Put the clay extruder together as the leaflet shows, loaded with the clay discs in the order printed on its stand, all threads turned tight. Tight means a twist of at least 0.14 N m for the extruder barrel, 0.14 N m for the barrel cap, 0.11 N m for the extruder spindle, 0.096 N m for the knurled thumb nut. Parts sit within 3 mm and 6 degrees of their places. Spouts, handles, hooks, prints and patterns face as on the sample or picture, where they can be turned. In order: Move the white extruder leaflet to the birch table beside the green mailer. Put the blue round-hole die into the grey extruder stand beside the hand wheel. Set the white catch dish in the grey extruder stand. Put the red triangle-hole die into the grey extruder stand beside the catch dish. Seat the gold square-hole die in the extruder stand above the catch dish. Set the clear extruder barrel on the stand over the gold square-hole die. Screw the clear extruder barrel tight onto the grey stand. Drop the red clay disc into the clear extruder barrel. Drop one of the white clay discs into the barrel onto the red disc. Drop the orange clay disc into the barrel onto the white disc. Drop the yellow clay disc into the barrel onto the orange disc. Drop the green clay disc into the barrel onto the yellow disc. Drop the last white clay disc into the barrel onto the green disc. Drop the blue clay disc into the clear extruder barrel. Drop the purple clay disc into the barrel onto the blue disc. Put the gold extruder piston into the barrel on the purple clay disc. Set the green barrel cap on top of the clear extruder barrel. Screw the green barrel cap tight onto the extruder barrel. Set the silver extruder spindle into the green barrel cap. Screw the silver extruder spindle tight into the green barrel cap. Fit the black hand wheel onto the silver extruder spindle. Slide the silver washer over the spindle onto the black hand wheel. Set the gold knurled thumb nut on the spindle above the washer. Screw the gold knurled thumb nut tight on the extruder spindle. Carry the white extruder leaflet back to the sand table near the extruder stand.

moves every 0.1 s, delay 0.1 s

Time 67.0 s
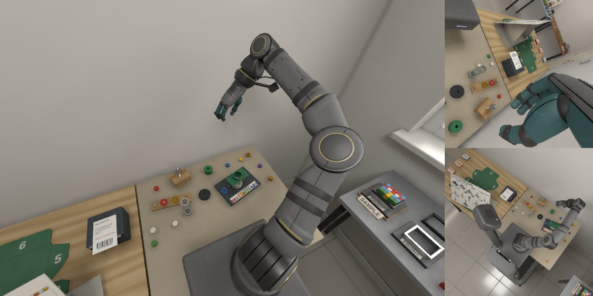C548 R501595373493597521420507440026t513520604i517558605m504559605e556570313

R443554492490526472500e459489513
R443557487494530470500e455488510
R445558483500532470500
R449557480505534472500
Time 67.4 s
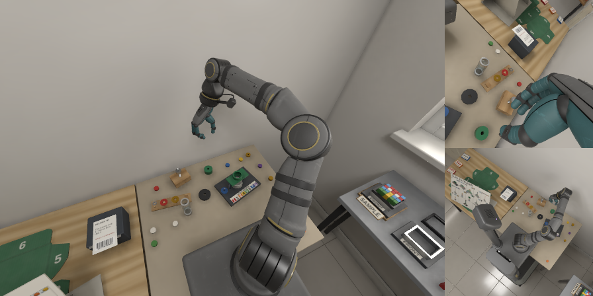C548 R484614370530595506411530465026t513520604i517558605m504559605e542566318

R453555478511535475500
R457551477516536480500e449485487
R461546477521536485500e450484480
R465538479524535492500e454484474
